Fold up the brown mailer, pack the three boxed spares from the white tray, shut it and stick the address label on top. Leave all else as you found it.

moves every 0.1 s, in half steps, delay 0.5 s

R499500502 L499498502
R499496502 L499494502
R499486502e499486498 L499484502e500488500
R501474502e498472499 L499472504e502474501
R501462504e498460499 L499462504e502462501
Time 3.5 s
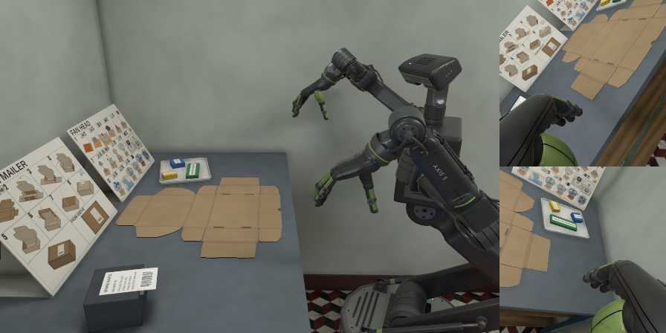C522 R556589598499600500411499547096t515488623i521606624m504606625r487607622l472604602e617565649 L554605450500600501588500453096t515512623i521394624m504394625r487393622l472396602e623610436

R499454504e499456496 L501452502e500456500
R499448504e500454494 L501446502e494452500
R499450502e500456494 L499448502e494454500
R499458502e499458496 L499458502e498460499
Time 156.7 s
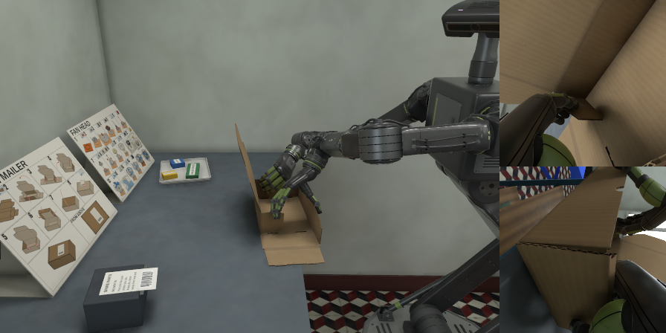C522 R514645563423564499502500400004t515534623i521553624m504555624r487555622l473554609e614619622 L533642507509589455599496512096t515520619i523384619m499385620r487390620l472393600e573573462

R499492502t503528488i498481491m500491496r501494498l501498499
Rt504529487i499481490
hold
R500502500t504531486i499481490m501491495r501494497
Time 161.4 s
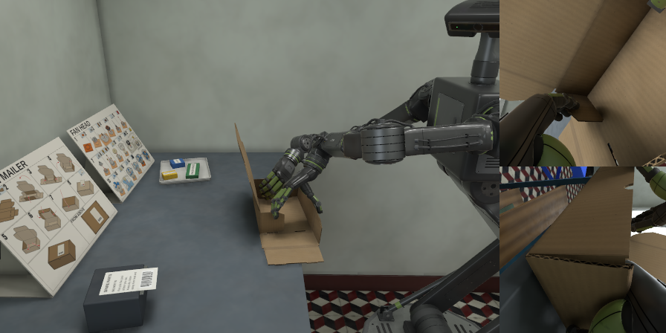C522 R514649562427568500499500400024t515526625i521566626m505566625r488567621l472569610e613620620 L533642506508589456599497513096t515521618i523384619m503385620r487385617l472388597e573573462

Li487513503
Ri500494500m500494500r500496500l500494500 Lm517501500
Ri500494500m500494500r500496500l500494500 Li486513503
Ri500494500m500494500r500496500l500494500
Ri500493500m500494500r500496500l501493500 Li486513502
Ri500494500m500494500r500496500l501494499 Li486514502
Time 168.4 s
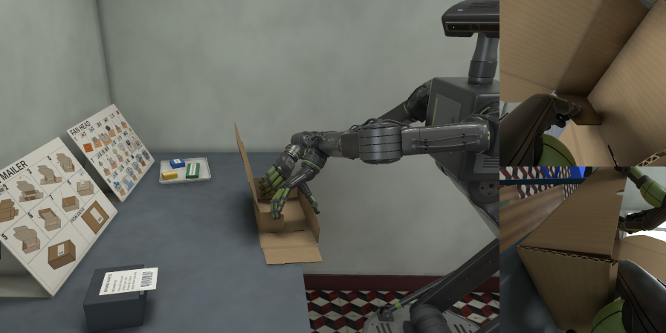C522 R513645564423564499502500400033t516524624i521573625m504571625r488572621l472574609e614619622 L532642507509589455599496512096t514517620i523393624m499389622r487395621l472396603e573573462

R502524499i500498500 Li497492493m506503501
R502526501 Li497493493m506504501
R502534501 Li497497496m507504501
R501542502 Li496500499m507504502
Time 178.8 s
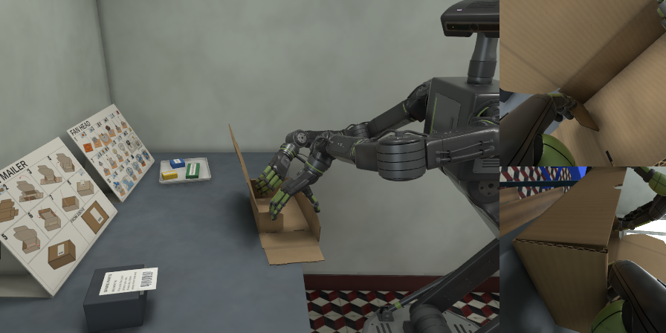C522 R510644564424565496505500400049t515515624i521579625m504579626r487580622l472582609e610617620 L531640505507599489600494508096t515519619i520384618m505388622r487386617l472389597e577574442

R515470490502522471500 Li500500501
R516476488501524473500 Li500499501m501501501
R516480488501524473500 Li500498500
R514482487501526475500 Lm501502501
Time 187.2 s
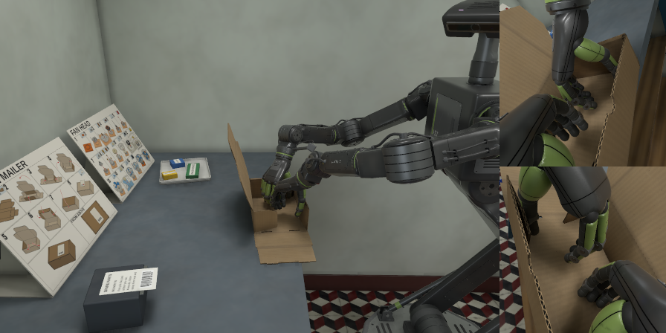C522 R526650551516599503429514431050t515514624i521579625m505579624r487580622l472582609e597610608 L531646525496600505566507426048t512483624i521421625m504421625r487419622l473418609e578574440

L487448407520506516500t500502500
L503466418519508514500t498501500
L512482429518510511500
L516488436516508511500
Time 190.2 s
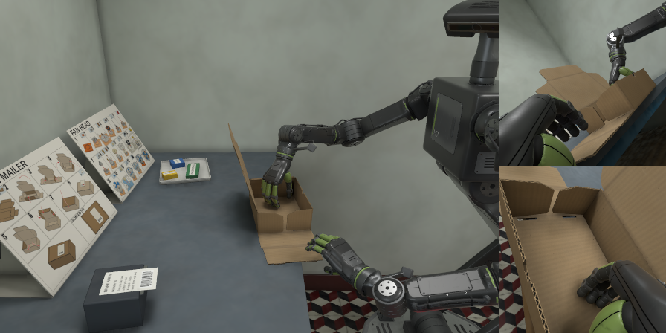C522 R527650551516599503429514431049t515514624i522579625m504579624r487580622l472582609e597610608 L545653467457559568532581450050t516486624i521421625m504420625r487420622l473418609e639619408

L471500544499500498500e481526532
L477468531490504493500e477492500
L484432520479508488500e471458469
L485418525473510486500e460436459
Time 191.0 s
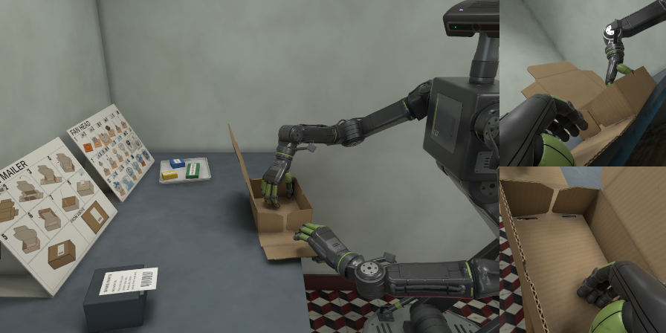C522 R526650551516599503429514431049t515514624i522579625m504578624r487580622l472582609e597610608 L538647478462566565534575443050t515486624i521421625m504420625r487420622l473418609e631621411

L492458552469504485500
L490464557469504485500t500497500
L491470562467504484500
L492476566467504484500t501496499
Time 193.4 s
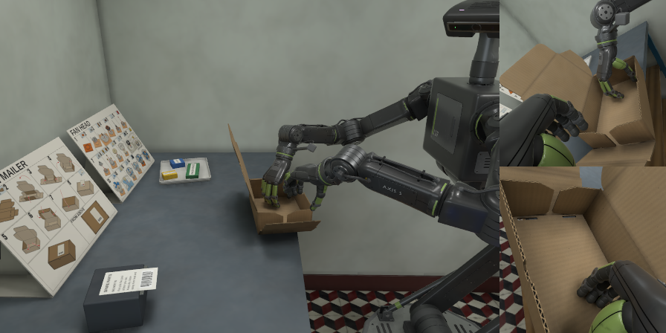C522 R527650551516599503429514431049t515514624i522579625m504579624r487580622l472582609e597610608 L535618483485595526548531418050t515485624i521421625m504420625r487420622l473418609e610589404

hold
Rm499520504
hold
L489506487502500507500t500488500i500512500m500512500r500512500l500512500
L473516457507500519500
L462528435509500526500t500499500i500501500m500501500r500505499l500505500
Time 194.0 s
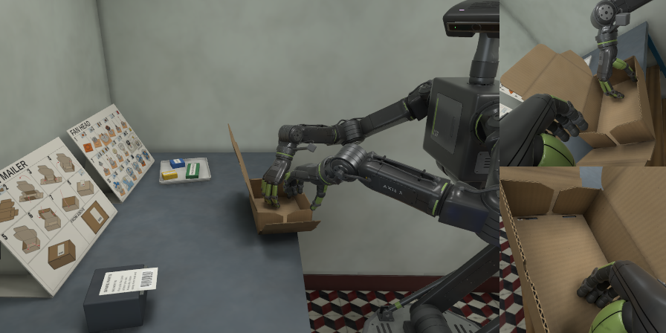C522 R527650551516599503429514431049t515514624i522579625m504579624r487580622l472582609e597610608 L535617483485595526548530418050t515485624i521421625m504420625r487420622l473418609e610588404

L463536431509498526500t501491498i500504499m500502499r500503499l500502500
L474552439507498519500t500498500i500503500m500503500l500501500
Rm499520504 L489570449504498509500t501489498i500507499m500506499r500502500
L499578481501498502500t502479493i499512497m500508498e513526504
L498574522500498500500t500497500i500502500m500501500
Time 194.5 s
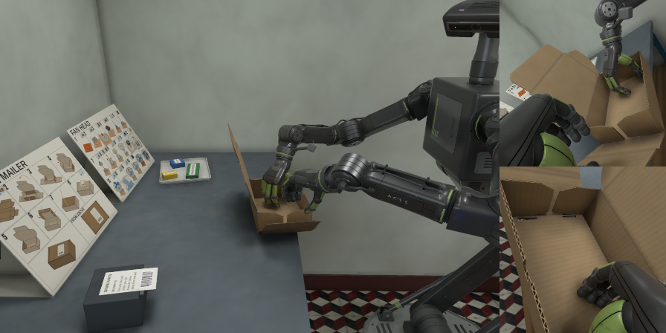C522 R527650551516599503429514431049t515514624i522579625m504579624r487580622l472582609e597610608 L530621474473592530544539419031t515476624i521430625m504430625r487431622l473429609e615591402

L493540546t501492498i500505499m500503499
L492486552498504501500t499514504i500493502m500497501
L487450554496512507500t499511503m500497501
L484446558497516510500
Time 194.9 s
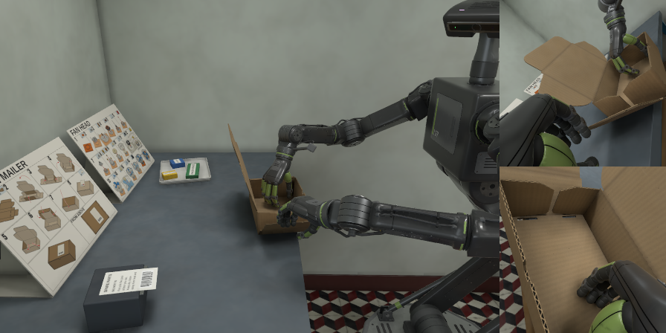C522 R527650551516599503429514431049t515514624i522579625m504579625r487580622l472582609e597610608 L527634464465588533541546422015t516465622i521436624m504434624r487432621l472430609e620597401

L478452562497520512500
L475460566496524515500
L476468570495526517500
L481480574495528517500e451508547
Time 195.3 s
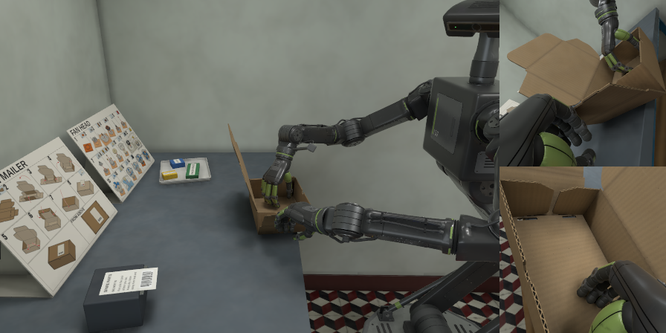C522 R526650551516599503429514431049t515514624i522579625m504579625r487580622l472582609e597610608 L525635474464587533537546419020t516469623i521434625m504434625r487432621l472430609e615599405

L486494571493524517500e457504542
L493506562487516517500m500499501
L496518551477506514500
L501528542471496513500
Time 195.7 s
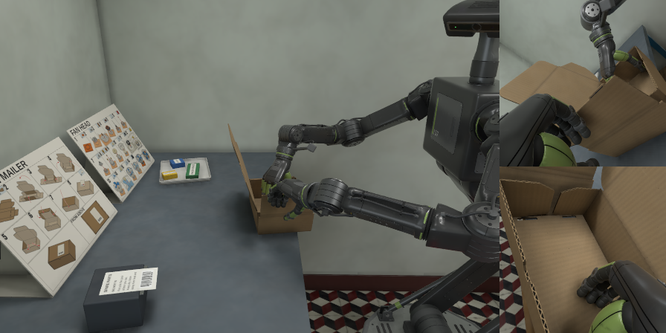C522 R526650551516599503429514431049t515514624i522579625m504578625r487580622l472582609e597610608 L520625491461584538514546413026t515474624i521433625m504433625r487432621l472430609e605601413

L501532532468488510500i501498501
L504532522467484507500m500501499
L502530515469482508500i501497501
L499532512469482508500
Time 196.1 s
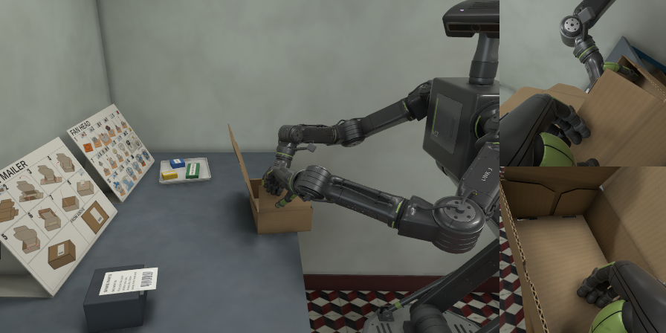C522 R526650551516599503429514431049t515514624i522579625m504578625r487580622l472582609e596610608 L518626502456583534501538407025t515474625i520434625m504432626r487432621l472430609e597601421

Rm499521503 L493536509471486513500
L489542503478490519500
L486552498485498525500
L483558495490506526500i501501500
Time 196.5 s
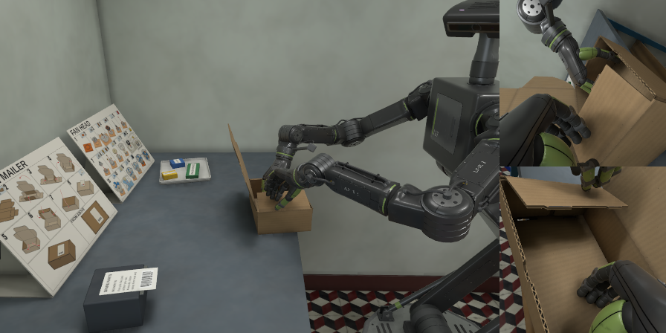C522 R526650551516599503429514431049t515514624i522579625m504579625r487580622l472582609e596610608 L518632506448585508509515402026t515474625i521432626m504433625r487432621l472430609e593596423

L485548494496508522500t501498499
L491526495t501497499i500503500
Rm499520503
L497504497i500504500
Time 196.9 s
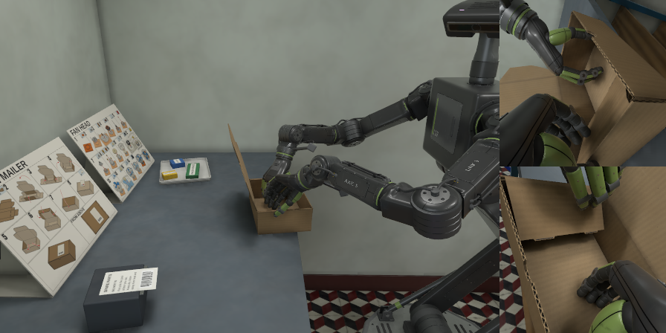C522 R527650551516599503429514431050t515514624i522579625m504579625r487580622l472582609e597610608 L517640507436577491515500401029t514475625i521430626m504433625r487432621l472430609e591599426

Lt501497500i500504499
L497504495499500502500t501500500i500503499m500504500r500504500l500505500
L496506493498500506500t500501500
Rm499519504 L496504493498498508500m500505500r500505500l500505500
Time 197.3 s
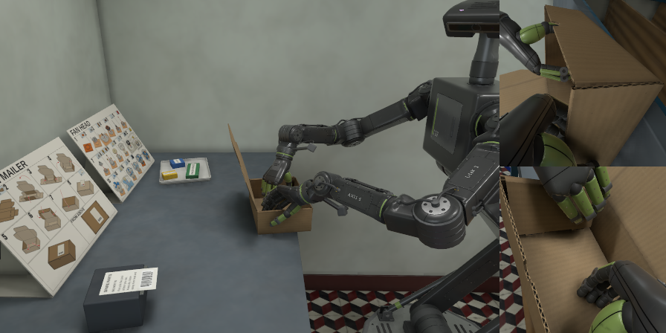C522 R527650551516599503429514431050t515514624i522579625m504579625r487580622l472582609e597610608 L515646506429570492511500401028t515475624i521430626m504433625r487432621l472430609e593603426

L496502493498498508500i500501500m500502500r500505500l500505500
L496502493500500508500t501486497i499508498m500503499r500503500l500503500
L496500493t503472491i499515496m500507497
L495496495t504464485i499521493m501510495
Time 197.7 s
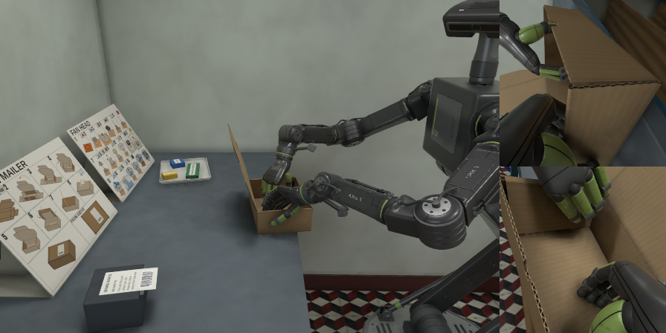C522 R527650551516599503429514431050t515514624i522579625m504579625r487580622l472582609e597610608 L515646506427568492511500401026t515475624i521431626m504436625r487435621l472433609e594604426

L497494497t503471487
L496492499t503471487i499521493m501512496r500502500l500502500
Li499522492r500503500
Rm498520504 Lm500513495l500502500
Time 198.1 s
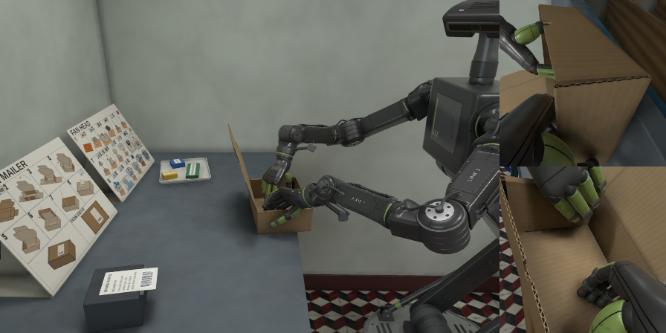C522 R527650551516599503429514431049t515514624i522579625m504579625r487580622l472582609e597610608 L515647505424565491511500401018t516468623i521433625m504437625r487439621l472437609e596606425

L498494499t502470486i498522492m500513495r500503500l500502500
Lt502470486i498520493m500513495r501505498l500502500
hold
L500494506500500500500t501472487i500512496r501507497l500502500
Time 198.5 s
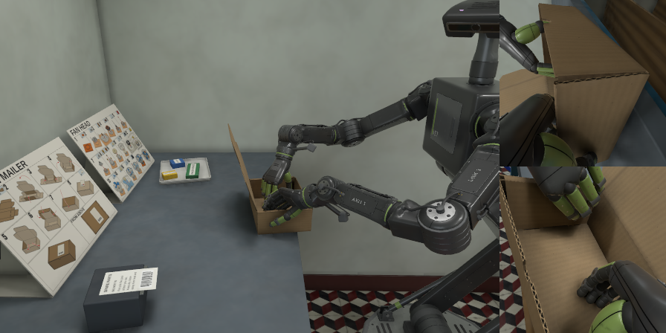C522 R526650551516599503429514431049t515514624i522579625m504578625r487580622l472582609e597610608 L514646504424565492511500401014t517466623i522435625m505438625r487440622l472439609e596605425

hold
Lt501471485i499512495m500510496r500505498l500502500
Rm499521503 L501498504t500477490i499509497m500507498
L501504502t498484494i500505499m500505499r501504499
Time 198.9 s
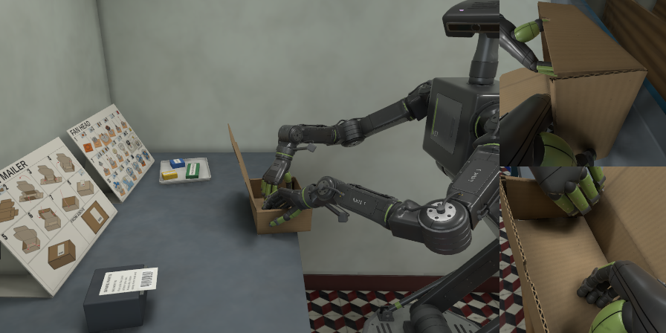C522 R526650550516599503429514431049t515514624i522579625m504578625r487580622l472582609e596610608 L514646503424565491511499401004t517462622i521443623m504443624r488442621l472441609e596605425

L501510502t498488496i500503500m500504499r501503499
Rm500521503 L499516502t498491497i500501500
L499522502t498492497i500500499
L500530500t499494498i500499500m501503499r500502499
L498536499t501494498m501502499l501501500
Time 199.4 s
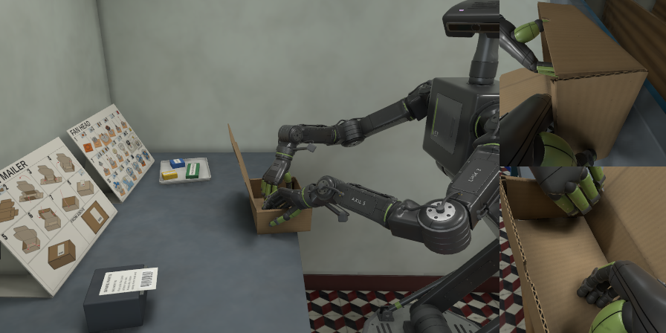C522 R526650550516599503429514431049t515514624i522579625m504578625r487580622l472582609e596610608 L514646503424565491511499401004t517462623i521444624m504443625r487442621l472443609e596605425

Rm500519503 L499540498t503495499i500501500r500501500
Rm500518504 L499548496t504495499m500501500r500499500
L500554494i500501500
L500562492
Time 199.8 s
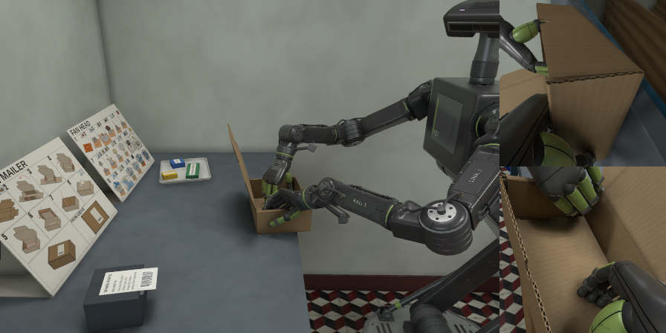C522 R527650551516599503429514431050t515514624i522579625m504580625r487580622l472582609e597610608 L514648504423564491511500401006t513464623i521443624m503443625r488443621l472443609e597607425

Rm500516503 L498570491
Rm500515503 L499574489
L498572487i500499500r500499500
R492504500501500498500 L492504500500500500500
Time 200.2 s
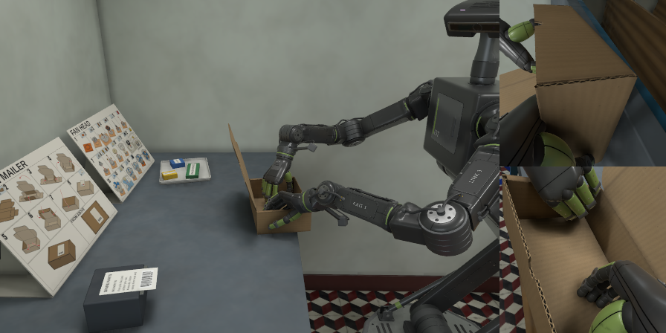C522 R527650551516599503429514431051t515514624i522579625m504581625r487580622l472582609e597610608 L514649504424565492511501401007t512466624i521443624m504444625r488443621l472444609e596607426

Rm500514503
Rm500512502 Li500501500m500501500l500501500
Rm500510502 Lr500499500
Lt501492498
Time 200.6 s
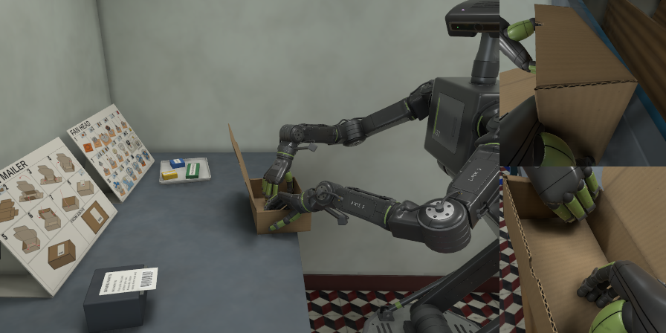C522 R527650551516599503429513431051t515514624i522579625m504582625r487580622l472582609e596610607 L515651505427568493511501401009t512468624i521443624m504444625r488442621l473444609e595606427

R506510500m500509501 Lt501487497i500503499m500502499l500502499
R506514500m500507501 Lt502480493i500507497m500504497r500501500
R502514501501502496500m500506501 L499504502501504502500t502479492m500505497
R498514501501506496500m500506501 L488506505499508502500t502478492i499506498m500505498
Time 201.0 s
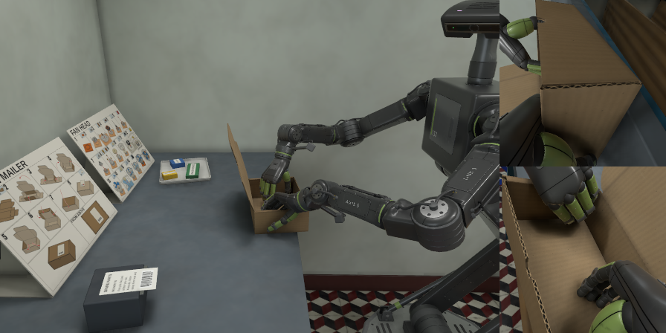C522 R525649551515599503428513431052t515514624i522579625m504583627r487580622l472582609e597610608 L513650505428569492512501401008t515467624i521443624m504444625r488441621l473444610e595605426

R494514500501508496500m500506501 L477506506499510502500r500501500
R491512502501510496500m500506501 L473506507501512502500t501479492
R489512501501510496500m500506501 L473506507501512502500i500505498
R490512499501510496500m500506501 L474506505501512502500r500501500
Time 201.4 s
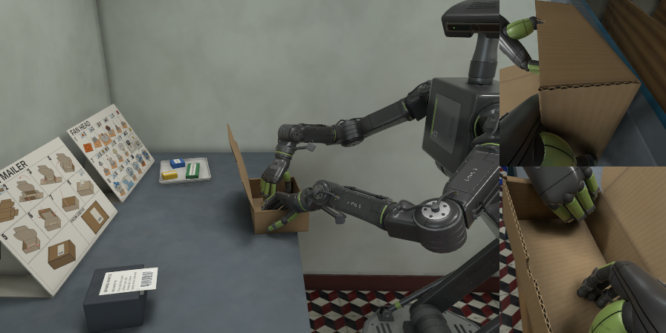C522 R525649551515599502428512432052t515514624i522579625m504583627r487580622l472582609e597610608 L513650504428569492512501401005t515466624i521446623m504445624r488441621l472444609e595605426

R494510500503508497500 L479504502501510502500
L489504501
hold
hold
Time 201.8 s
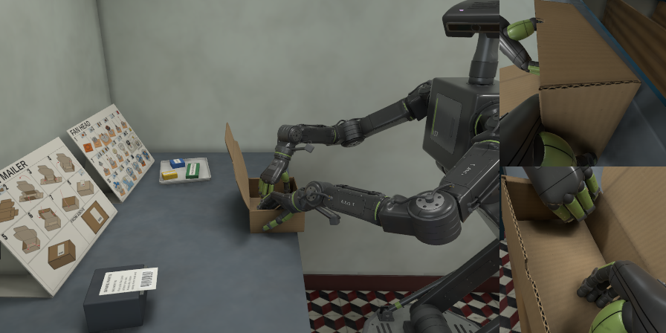C522 R523650551515599501424512437050t515514624i522579625m504580626r487580622l472582609e596610606 L508650506427569497505501400005t515466624i520446624m504445625r488442621l473444609e590599429

R503516503m499509503 Lt500484495i500504499m500504499r500501500
R503522503 Lt500495499i500501500m500501500l500501500
Lt500501500i500499500m500499500r500499500l500499500
Lt500503500i500497500m500497500r500496500l500498500
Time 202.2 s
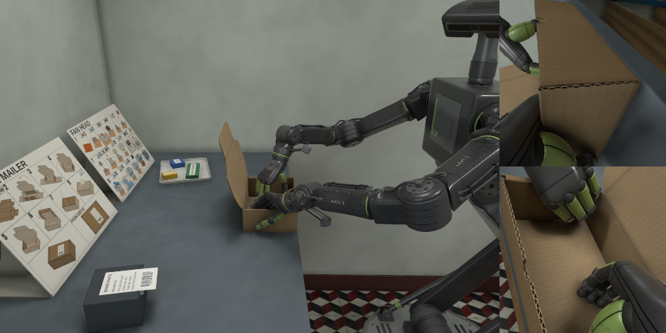C522 R521650551515599501421513440049t515514624i522579625m504579625r487580622l472582609e595610606 L504650506427569501500501400005t515465624i521446624m504445625r488443621l473444609e587595430

Rm499511503 Lt500504500i500495500m500495500r500494500l498494500
Ri499501500m499512503 L501504498t500516499i500482501m500481500r500488500l499481500
L502494499498504506500t500519500i500479502m500483500r500483501l500478500
Rm499513504 L505478497498506508500t500514500i500483501m500486500r500486501
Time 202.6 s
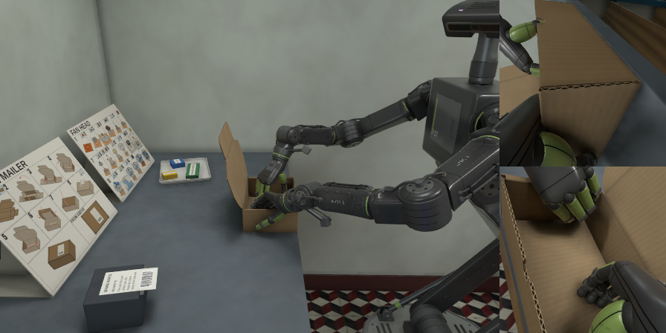C522 R521650550514599501421512440049t515514624i522579625m504577624r487580622l472582609e595610605 L504650506427568501500501400007t515467624i521446624m504444625r488443621l473444609e587596430

Rm499514504 L509460496499506498500m500492500r500490500l501492499
L513450498498504485500t500501500i500497500
Rm499515504 L515450500497500474500
L517454505498494470500i500499500l500499500
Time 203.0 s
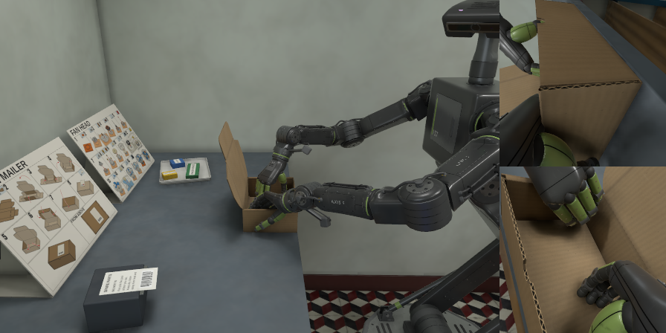C522 R521650550514599501421511440048t515514624i521579625m504577624r487580622l472582609e596610605 L504649506426567502499501400036t515480624i521430625m504429625r488430621l472427610e587595430

Rm499516504 L517460507498488470500
R507514506i500501501 L514468508498486470500e486466513
R512486510503504490500m499517504 L512474510499482473500
R520452512502506486500 L512478510499480475500
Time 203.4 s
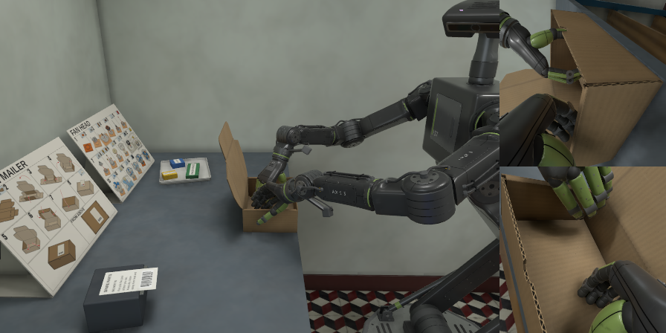C522 R521650550514599501421512440049t515514624i521579625m504577624r487580622l472582609e596610605 L507640506432574502496500400050t515486624i521421626m504421625r488421621l473419609e586588428

R518426509501506490500i500499499 L514478510498478477500
R521412506502504494500m501491498 L516478509498478477500
R530414504m501487498 L518480509498478477500
R540422507m501488497 L516482509500480479500
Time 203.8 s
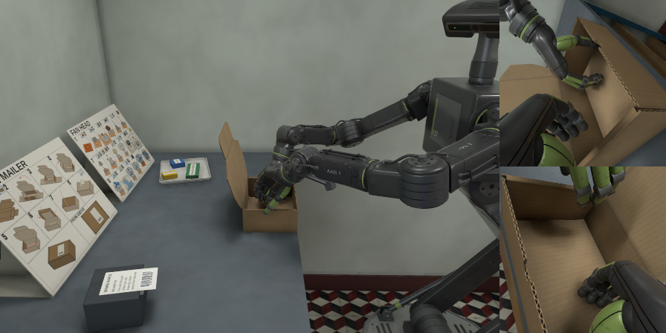C522 R522649551516599501420514441053t515514624i521580626m504584627r487580622l472582609e595610606 L510633507450587496507499400050t515486624i521421625m504421625r488420621l473418609e583581430

R552436513 L509490507499488487500
R560452517 L503496503
R540474511
hold
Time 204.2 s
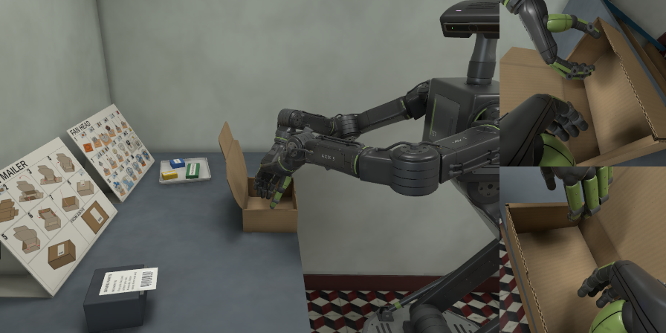C522 R527632552521598501419518444053t515514624i521579625m504585627r487580622l472582609e593604609 L514629509468594488524496403050t515486624i521421625m504421625r488420621l473418609e581576434

R502498499
hold
hold
hold
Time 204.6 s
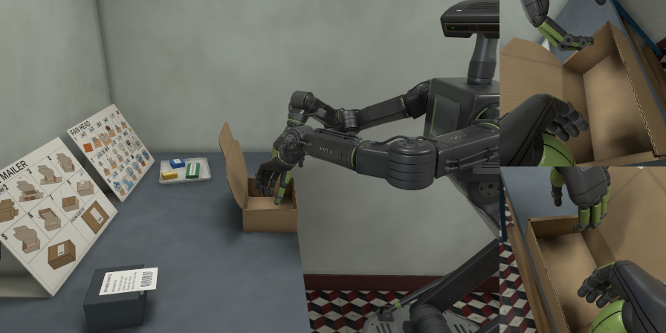C522 R537622555521598501419518444050t515514624i521579625m504580625r487580622l472582609e596602616 L515628510474596487528494404050t515486624i521421625m504421625r488420621l473418609e580575436

L504496499
L506496500
L504496499
hold
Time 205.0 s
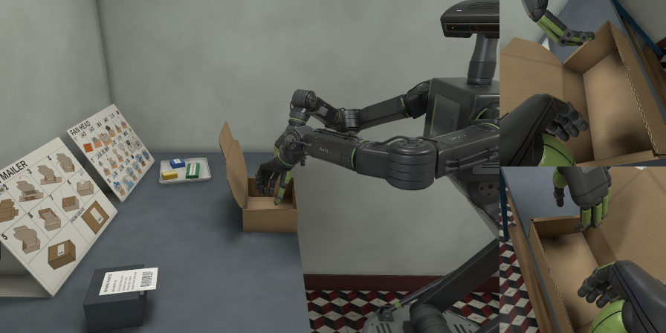C522 R537622555521598501420518444050t515514624i521579625m504580625r487580622l472582609e596602616 L515629509474596487528494404050t515486624i521421625m504421625r488420621l473418609e580575436

hold
hold
R502492501e499486502 L502490501e499490504
R502476501e499472502 L502476501e499474504
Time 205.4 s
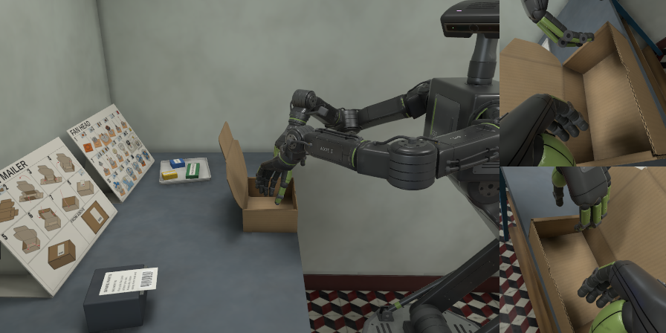C522 R537622555521598501420518444050t515514624i521579625m504580625r487580622l472582609e596602616 L515628509474596487528494404050t515486624i521421625m504421625r488420621l473418609e580575435

R502458501e498460499 L502460501e499462504
R502450501e497454497 L504450499e499456502
R502444501e497450497 L502444499e499452502
R502448499e497452497 L502448501e499456504
R502454499e499456498 L502456501e499458504
